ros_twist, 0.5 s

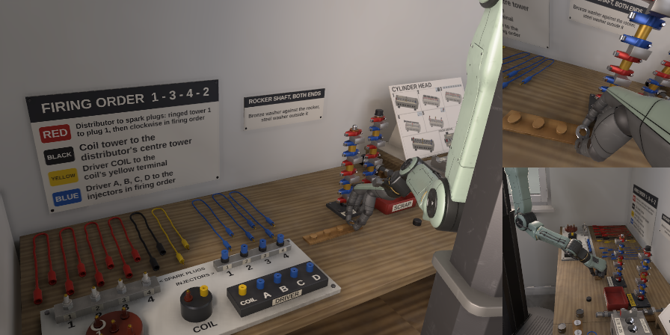R 523 41 826, -7 33 -94, 98 21 0, 15, tips 19 31 149, 21 77 150, 8 53 89, -13 48 79. Base. Camera -559 438 1501, 91 -6 -41, -6 -100 2

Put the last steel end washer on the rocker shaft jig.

twist: {linear: {x: -0.003, y: 0.015, z: 0.113}, angular: {x: 0.00, y: 0.00, z: 0.00}}
gripper: {position: 0.000}
thumb: {thumb_x: 0.001, thumb_y: 0.010, thumb_z: -0.003}
index: {index_x: 0.002, index_y: -0.007, index_z: -0.002}
middle: {middle_x: 0.000, middle_y: 0.000, middle_z: -0.012}
ring: {ring_x: 0.000, ring_y: 0.000, ring_z: -0.010}
cmd_vel: {linear: {x: 0.000, y: 0.000}, angular: {z: 0.000}}
